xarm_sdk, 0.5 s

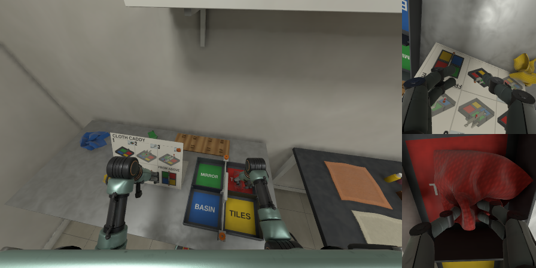R 426 -245 835, 1 0 -100, -17 -98 0, 27, tips 0 -23 146, 12 21 146, -12 22 146. L 383 249 997, 21 0 -98, -17 98 -3, 44, tips 0 31 145, 12 -30 147, -12 -30 146. Base. Head 0 49. Camera 131 0 1620, 66 0 -75, 0 -100 0
right.set_servo_cartesian([426.4, -245.2, 835.1, -179.7, -0.2, -10.0])
right.set_gripper_position(183)
right.move_thumb(0.0, -22.7, 145.6)
right.move_index(11.5, 21.5, 146.3)
right.move_middle(-11.5, 21.7, 146.3)
left.set_servo_cartesian([383.3, 249.2, 996.7, -178.0, 11.9, -169.7])
left.set_gripper_position(297)
left.move_thumb(0.0, 31.2, 145.4)
left.move_index(11.5, -30.0, 146.5)
left.move_middle(-11.5, -29.8, 146.5)
base.move(0.0, 0.0, 0.0)
head.move(0.0, 48.6)

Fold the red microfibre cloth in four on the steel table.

right.set_servo_cartesian([426.5, -245.1, 835.1, -179.7, -0.2, -10.0])
right.set_gripper_position(78)
right.move_thumb(0.0, -13.2, 145.7)
right.move_index(11.5, 14.4, 146.3)
right.move_middle(-11.5, 14.4, 146.3)
left.set_servo_cartesian([383.4, 249.2, 996.7, -178.0, 11.9, -169.7])
left.move_thumb(0.0, 31.5, 145.3)
left.move_index(11.5, -30.1, 146.5)
left.move_middle(-11.5, -30.0, 146.4)
base.move(0.1, 0.0, 0.0)
